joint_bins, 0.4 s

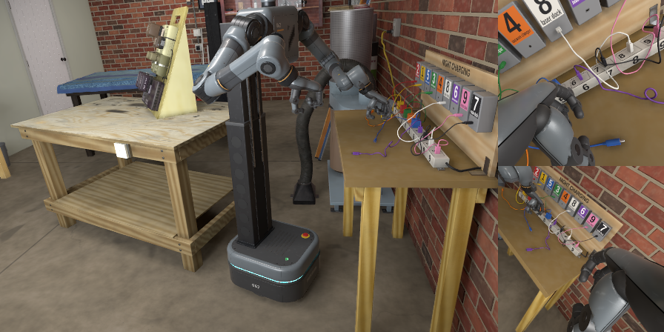R joints -13 49 33 115 93 -88 -39, 421 -432 1140, 2 17 -98, 70 70 14, 20, tips 17 21 108, 26 71 109, 6 44 74, -13 40 66. L joints 16 47 -55 115 5 -76 96, 497 155 956, 1 -16 -99, -89 -44 7, 16, tips 17 -23 108, 26 -67 109, 6 -44 75, -13 -40 67. Torso joints 838. Base. Camera 870 -1459 1438, -52 76 -39, 84 53 -8

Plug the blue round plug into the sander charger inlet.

128 128 128 127 128 128 128 53 128 128 128 128 128 128 128 128 128 128 128 128 87 125 138 114 94 208 164 25 128 125 128 128 130 128 128 128 128 128 128 128 128 128 128 128
